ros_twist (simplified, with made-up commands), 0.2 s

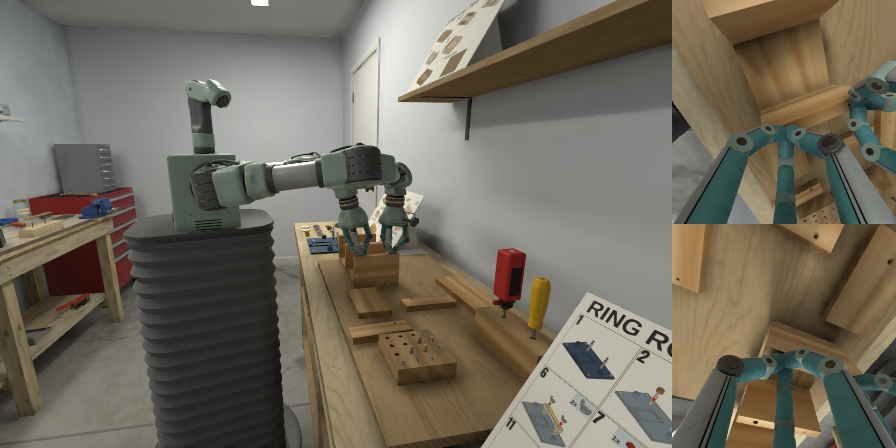R 554 -198 138, -4 1 -100, -95 31 4, 0, tips 0 -6 140, 6 1 141, -3 3 141. L 451 -182 143, 23 -4 -97, 97 4 23, 0, tips 0 9 148, 6 0 145, -6 -1 145. Base. Camera 33 -1079 462, 34 91 -22, 94 -35 -1

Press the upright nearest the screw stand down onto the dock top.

right_twist: {linear: {x: 0.000, y: 0.000, z: 0.000}, angular: {x: 0.00, y: 0.00, z: 0.00}}
right_gripper: {position: 0.057}
right_thumb: {thumb_x: 0.000, thumb_y: 0.010, thumb_z: 0.005}
right_index: {index_x: -0.008, index_y: 0.000, index_z: 0.001}
right_middle: {middle_x: 0.007, middle_y: -0.003, middle_z: 0.003}
left_twist: {linear: {x: 0.000, y: 0.000, z: 0.000}, angular: {x: 0.00, y: 0.00, z: 0.00}}
left_gripper: {position: 0.000}
left_thumb: {thumb_x: 0.000, thumb_y: 0.008, thumb_z: 0.000}
left_index: {index_x: 0.000, index_y: 0.000, index_z: 0.000}
left_middle: {middle_x: 0.000, middle_y: -0.005, middle_z: -0.003}
cmd_vel: {linear: {x: 0.000, y: 0.000}, angular: {z: 0.00}}
